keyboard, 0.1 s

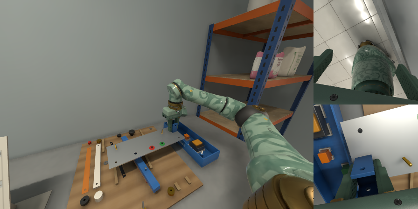R 85 307 474, -2 100 5, -88 0 -47, 28. L -368 361 -223, 6 100 -5, 25 3 97, 110. Base. Head -46 20. Camera 423, 0 35 94, 100 0 0

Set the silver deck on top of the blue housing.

R> d7 s4 e4 x28
